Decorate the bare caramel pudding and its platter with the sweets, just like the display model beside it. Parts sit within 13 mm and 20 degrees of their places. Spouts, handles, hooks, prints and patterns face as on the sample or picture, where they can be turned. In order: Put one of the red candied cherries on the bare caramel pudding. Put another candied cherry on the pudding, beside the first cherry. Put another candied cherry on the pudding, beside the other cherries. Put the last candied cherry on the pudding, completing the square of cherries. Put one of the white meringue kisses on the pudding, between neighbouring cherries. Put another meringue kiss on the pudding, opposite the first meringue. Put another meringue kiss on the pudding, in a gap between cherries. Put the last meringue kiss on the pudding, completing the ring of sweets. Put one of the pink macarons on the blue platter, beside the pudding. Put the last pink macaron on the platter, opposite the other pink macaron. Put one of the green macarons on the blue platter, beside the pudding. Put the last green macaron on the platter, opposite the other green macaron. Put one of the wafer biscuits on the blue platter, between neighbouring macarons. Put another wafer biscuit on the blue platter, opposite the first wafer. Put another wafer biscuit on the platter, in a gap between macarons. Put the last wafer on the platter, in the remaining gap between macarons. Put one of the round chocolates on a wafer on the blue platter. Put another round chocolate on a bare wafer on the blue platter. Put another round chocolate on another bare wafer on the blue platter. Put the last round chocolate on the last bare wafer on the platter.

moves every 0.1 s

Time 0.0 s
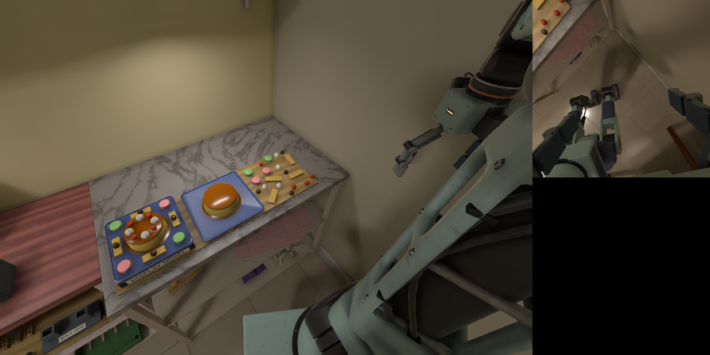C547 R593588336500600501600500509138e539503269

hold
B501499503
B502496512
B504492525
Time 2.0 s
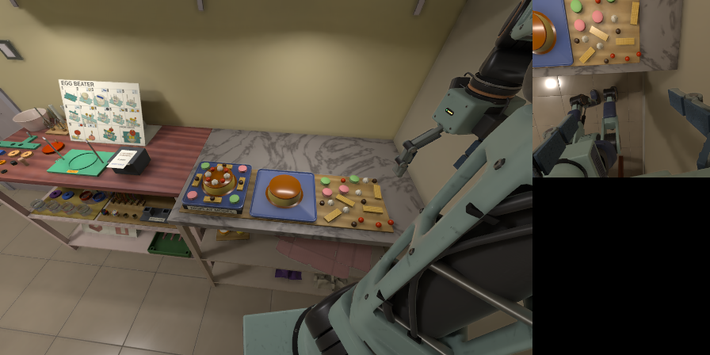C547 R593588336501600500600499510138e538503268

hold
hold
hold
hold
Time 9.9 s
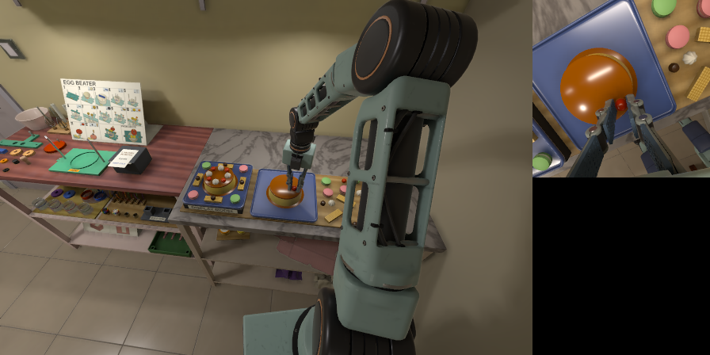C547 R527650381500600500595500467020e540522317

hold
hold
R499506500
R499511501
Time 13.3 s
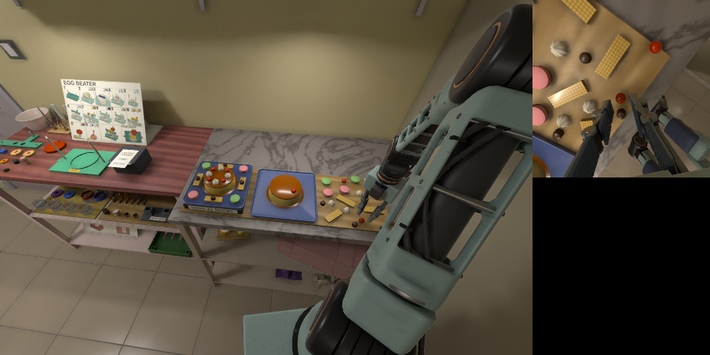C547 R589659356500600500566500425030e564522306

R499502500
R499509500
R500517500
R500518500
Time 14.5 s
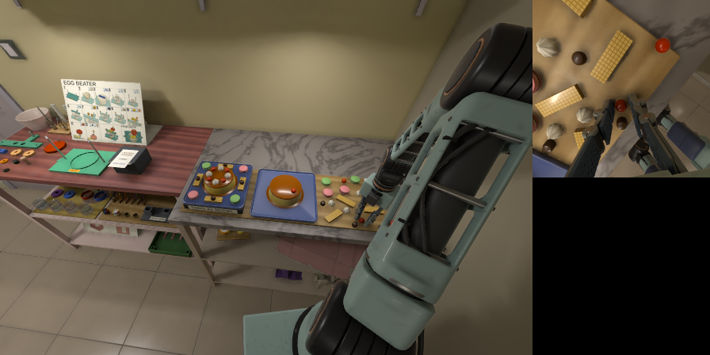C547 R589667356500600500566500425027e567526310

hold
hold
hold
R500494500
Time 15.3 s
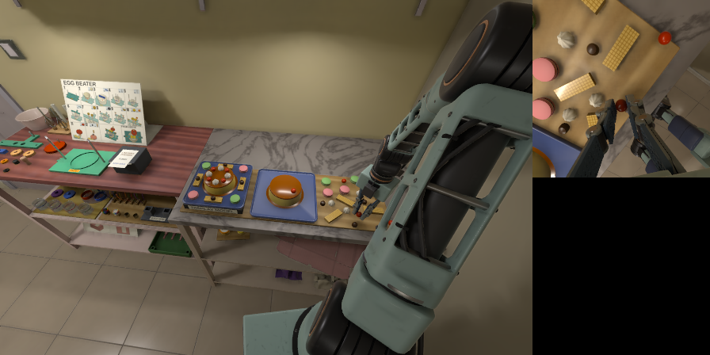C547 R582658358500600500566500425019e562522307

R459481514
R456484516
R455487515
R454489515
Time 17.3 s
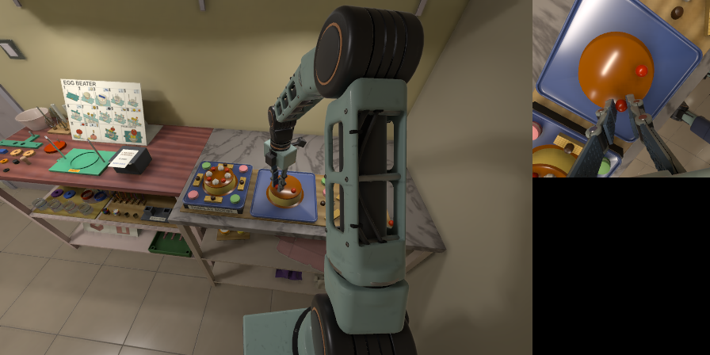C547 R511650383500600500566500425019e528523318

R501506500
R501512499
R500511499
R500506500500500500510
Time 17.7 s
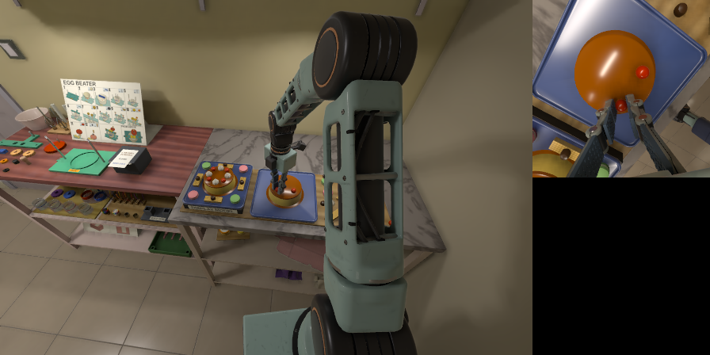C547 R511654383500600500566500425019e528525320

hold
R500500500
hold
hold
hold
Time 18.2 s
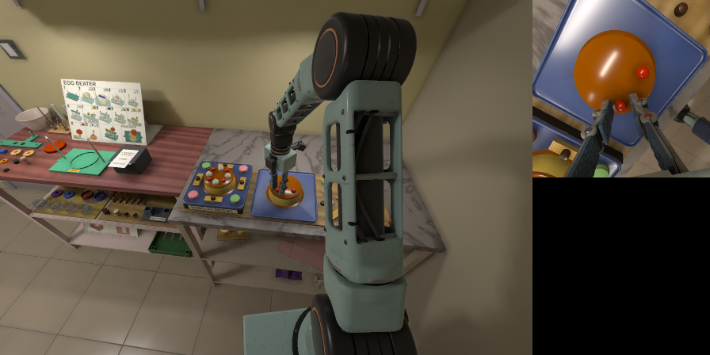C547 R512654383500600500566500425030e528525320

R500493500
R501485500
R504475499
R510470497
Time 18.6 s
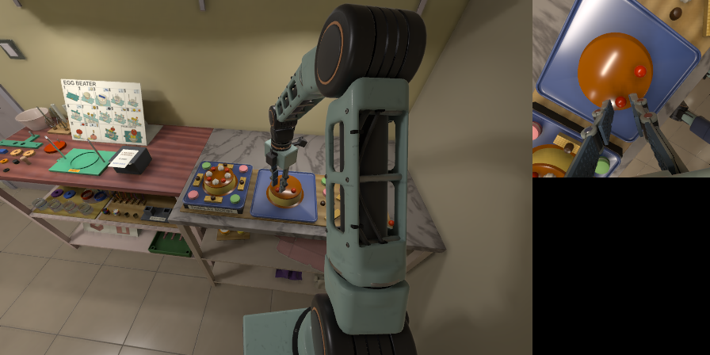C547 R512648383500600500566500425030e528522317

R526474493
R542485488
R551495486
R552500486
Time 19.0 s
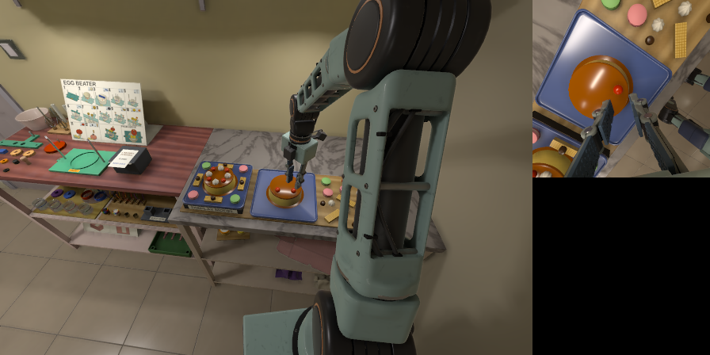C547 R528641378500600501566501425030e535517309

R551504486
R552505486e522498493
R551506485
R552508485
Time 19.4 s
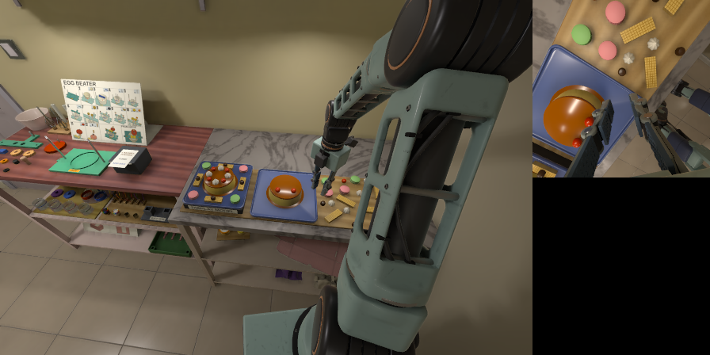C547 R550643372500600500566501425030e544515305

R551509486
R550509486
R550509486
R551509486
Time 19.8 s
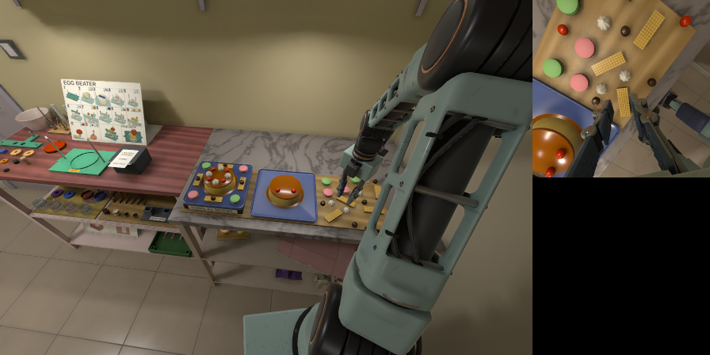C547 R572647366500600500566500425030e553517304

R551510486
R551511486
R551512486
R550512487
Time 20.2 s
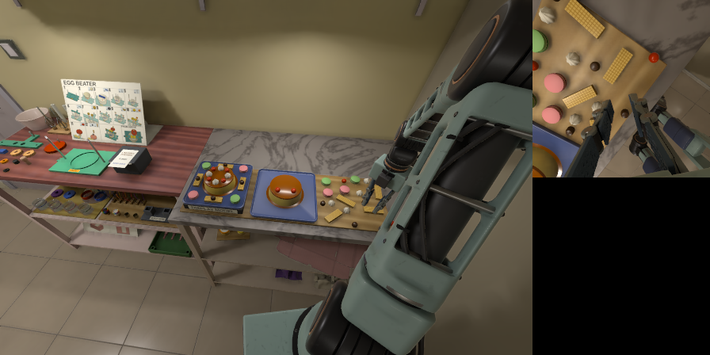C547 R595651359500600500566500425030e563521304

R547513487e528514498
R543514488
R533514491
R521512495
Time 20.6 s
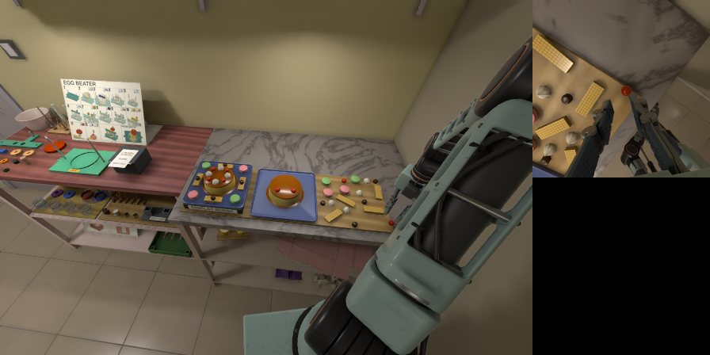C547 R613657354500600500566500425030e574527304

R508507498
R502502499
R499500500500500500500
R500500500
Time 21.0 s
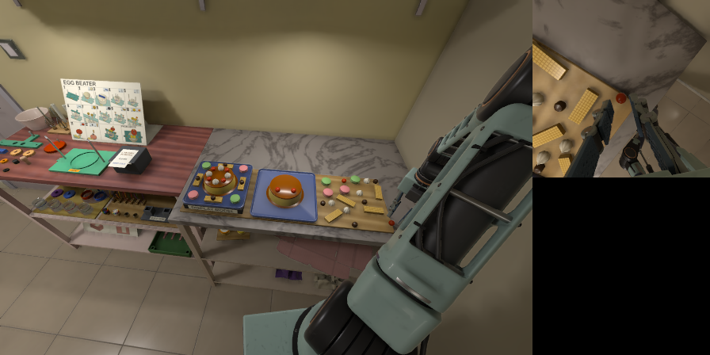C547 R615659353500600500566500425030e576528304

hold
R500502500
R500510500
R500517499
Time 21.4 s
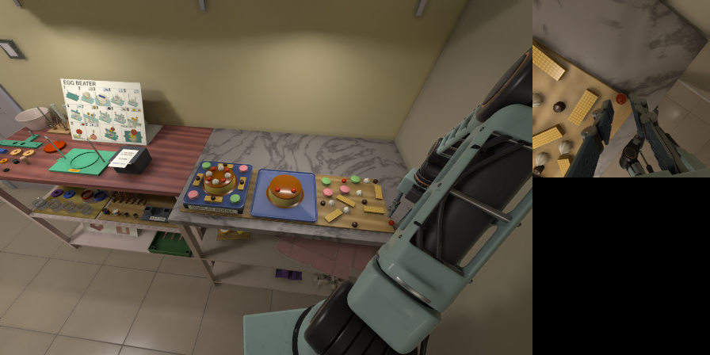C547 R615660353500600500566500425030e577529305

R500518499
R500514500
R500508500
R500504500
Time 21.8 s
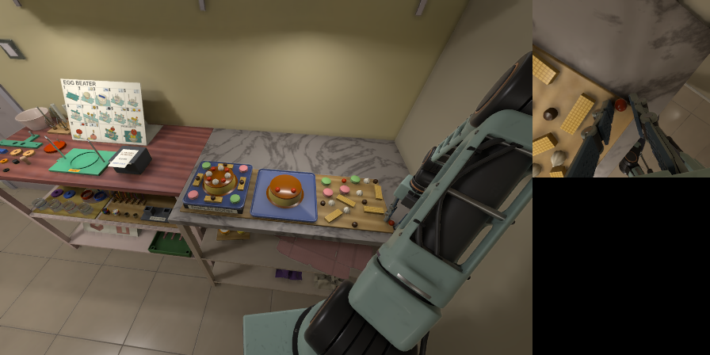C547 R615667353500600500566500425030e578532307

hold
hold
R500500500500500500490
hold
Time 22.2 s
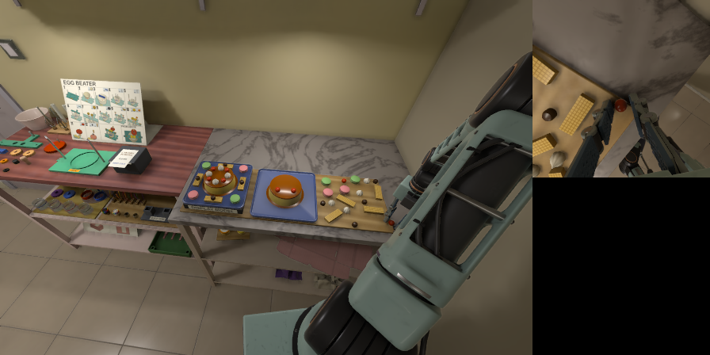C547 R615667353500600500566500425028e579532307

hold
hold
hold
hold
R500493500
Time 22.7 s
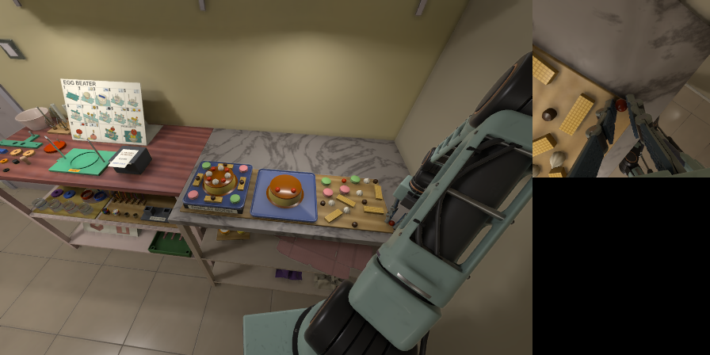C547 R615667353500600500566500425020e579532307

R498486501
R488480505
R478478511500501500500
R467480517
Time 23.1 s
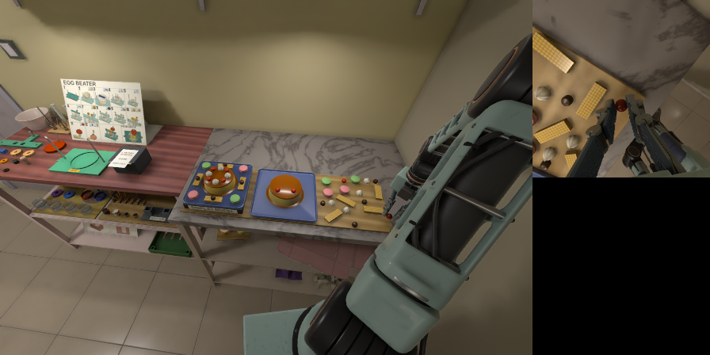C547 R609658357500600500565500424020e573527306

R459484520500501500500
R455487522500501500500
R456489521500502500500
R455491522
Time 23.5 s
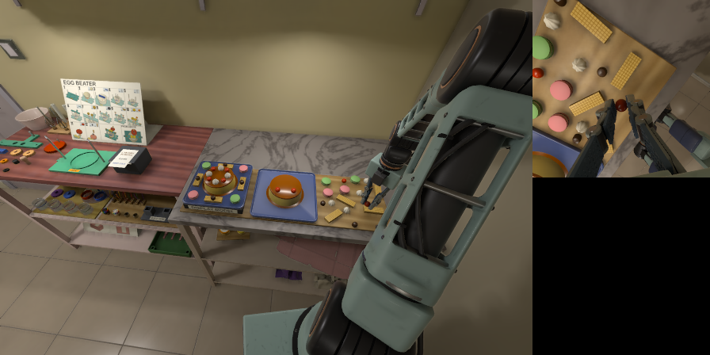C547 R592653365500600500564500423020e562523308

R455492522500501500500
R455494522
R455494522500501501500
R455495523500502501500
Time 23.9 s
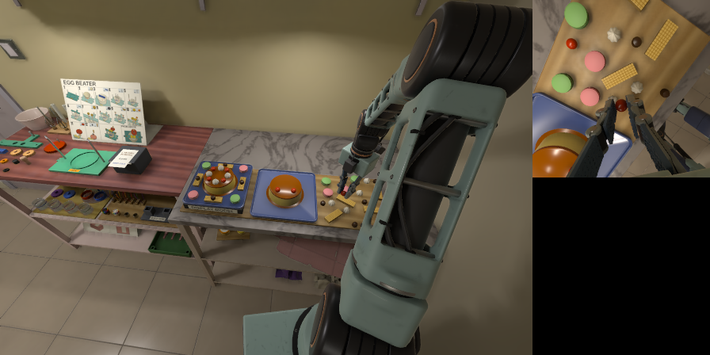C547 R570650376500600500562500422020e553522312

R455495522e483502510
R453496522500501500500e483503510
R454496522500501500500
R454498522500501500500
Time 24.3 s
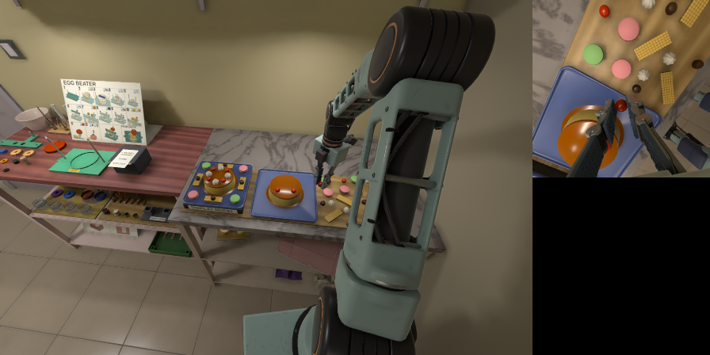C547 R550648385500600500561500421020e544523317

R455498522500501500500
R456500521500501500500
R459502520
R470506515501501501500
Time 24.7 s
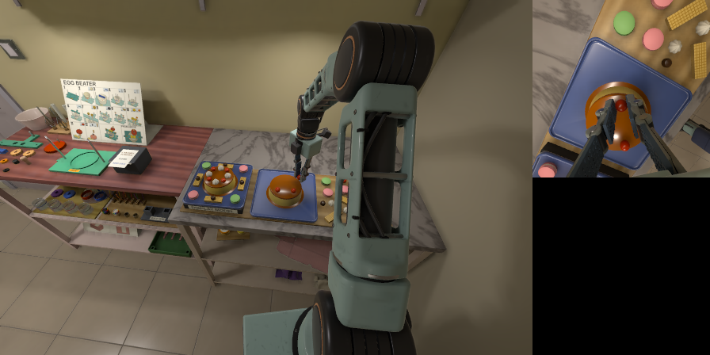C547 R531649394501600499560499420020e536527323

R481507510501501501500
R491505505
hold
hold
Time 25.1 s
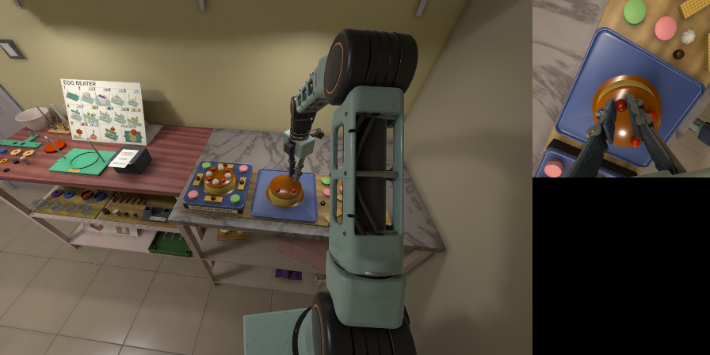C547 R528650396500600500559500419020e533530325

hold
hold
R501506500
R502512500
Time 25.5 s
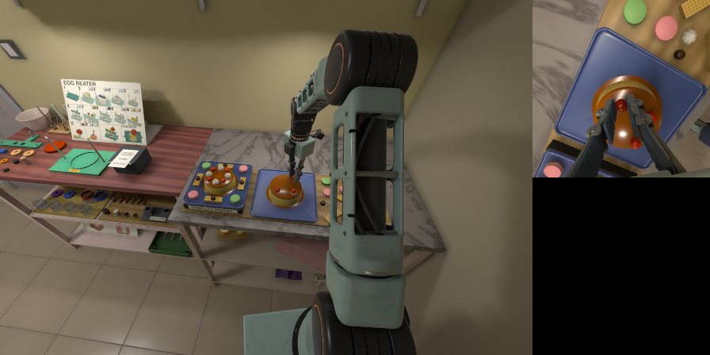C547 R528651396500600500559500419020e533530325

R502511500
R501505500500500500510
R500501500
hold
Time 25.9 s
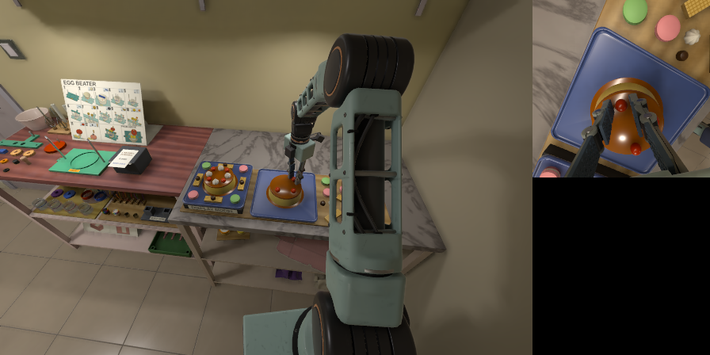C547 R529654396500600500559500419030e534531327

hold
hold
hold
R500494500
R501487500
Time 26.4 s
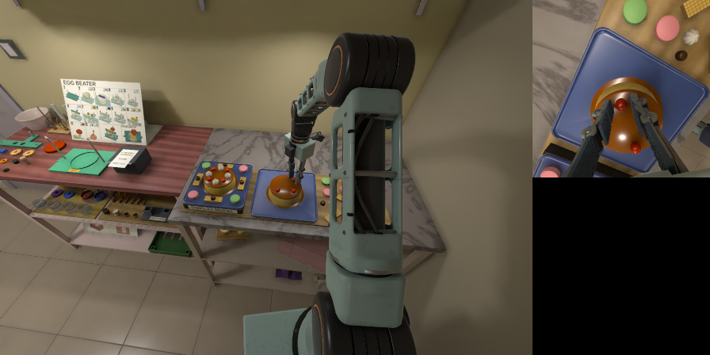C547 R529653396500600500559500419030e534531326

R506481501
R513481502
R528490505
R542501508
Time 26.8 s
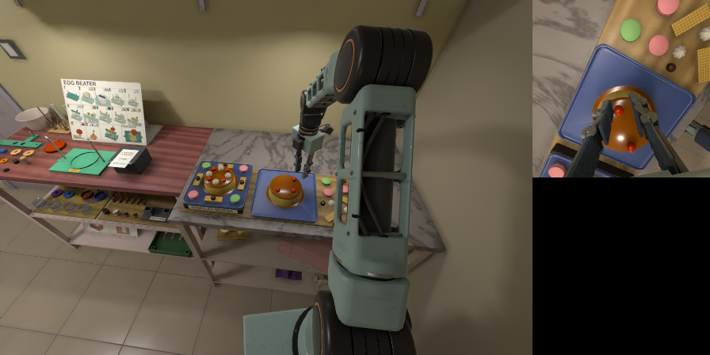C546 R537647398500600500559500419030e536528324

R549507509
R549507509
R547507508
R548508508e526514507
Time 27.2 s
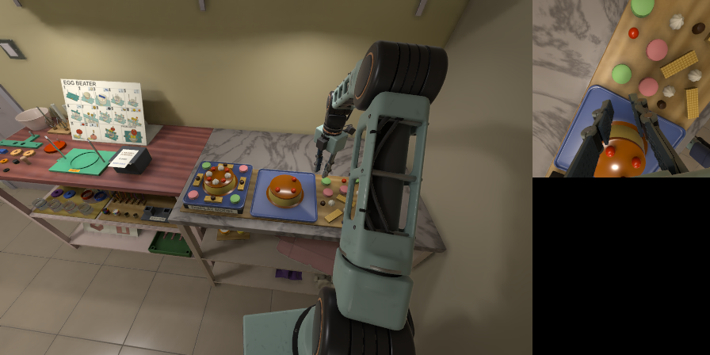C547 R558650401500600500559500420030e546533327

R548509508
R547510508
R544512508
R540513507
